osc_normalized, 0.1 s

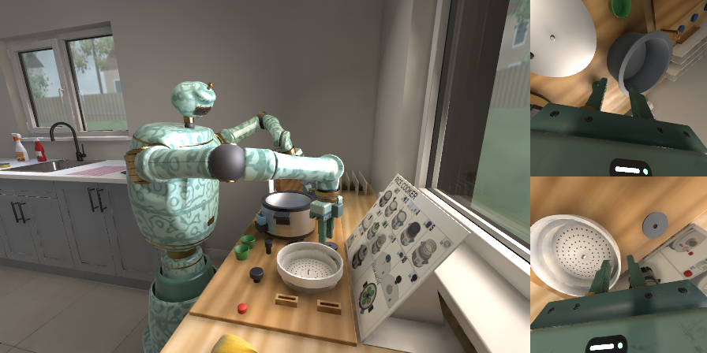R 624 -154 99, 1 0 -100, 50 87 0, 30. L 496 302 182, 36 36 -86, 60 62 50, 40. Base. Camera 615 -840 457, -24 94 -24, 97 24 -3

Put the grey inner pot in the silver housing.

[0.000, 0.000, 0.000, 0.000, 0.000, 0.000, 0.46, 0.009, 0.022, -0.060, 0.009, -0.008, 0.003, 0.27, 0.000, 0.000, 0.000]
